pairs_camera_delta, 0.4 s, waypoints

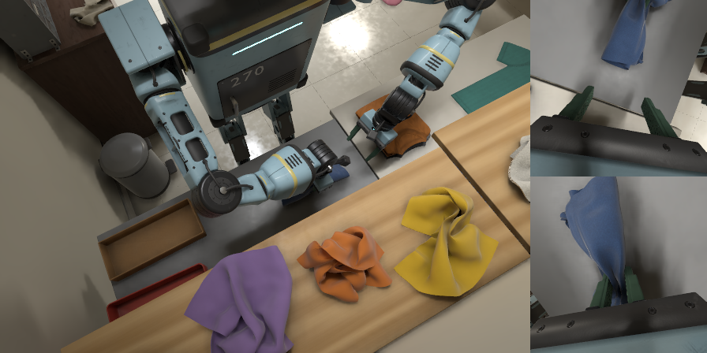R 158 25 1065, 6 38 92, 47 81 -36, 21. L 310 -96 1066, -29 51 81, -60 -76 26, 80. Base. Camera 1045, -6 -37 -93

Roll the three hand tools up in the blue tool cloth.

R: position x=+0 y=-1 z=-3 rotation rx=+0.2 ry=+0.1 rz=-0.2 grip=-5 | L: position x=+0 y=+0 z=+0 rotation rx=+0.0 ry=+0.0 rz=-0.1 | base forward=+0 left=+0 turn_left=+0.0
